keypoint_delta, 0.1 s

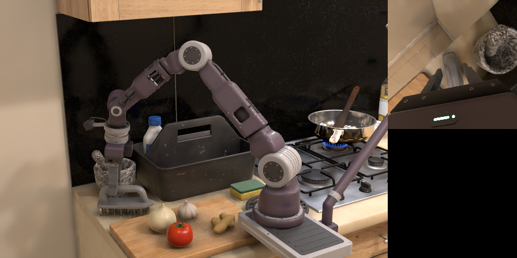R -235 612 1405, -12 99 12, 0 -12 99, 60. Camera 1602, 0 31 95, 100 2 0

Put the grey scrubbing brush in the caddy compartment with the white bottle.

R499515502500500500500500500
